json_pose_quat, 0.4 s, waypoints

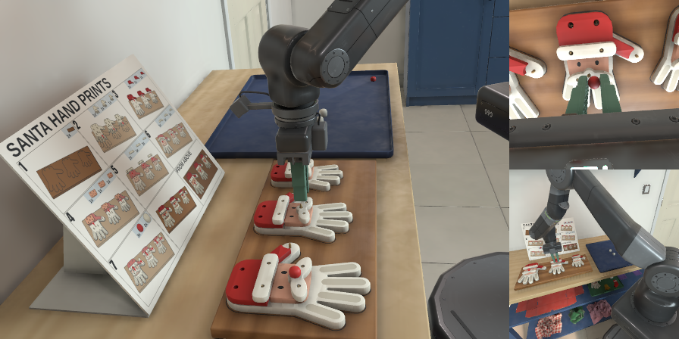R 652 140 80, 0 0 -100, -41 -91 0, 15. Base. Camera 837 841 497, -14 -88 -46, -97 21 -10
{"arm": {"position": [0.652, 0.140, 0.080], "rotation": [0.000, 0.978, -0.208, -0.002], "gripper": 0.015}, "base": [0.000, 0.000, 0.000]}

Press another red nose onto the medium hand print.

{"arm": {"position": [0.656, 0.148, 0.075], "rotation": [-0.002, 0.978, -0.207, -0.001], "gripper": 0.009}}
